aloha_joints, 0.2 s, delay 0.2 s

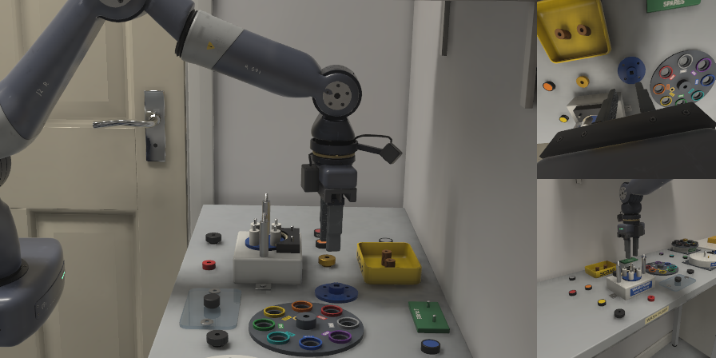R joints 3 48 63 0 70 -11, 612 -30 936, -1 0 -100, 13 -99 -1, 34. Torso joints 483. Camera 499 -1178 1340, 2 96 -26, 100 -1 1
[0.056, 0.834, 1.092, 0.004, 1.224, -0.187, 0.31, 0.483]

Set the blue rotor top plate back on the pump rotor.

[0.077, 0.920, 1.078, -0.001, 1.149, -0.041, 0.31, 0.483]
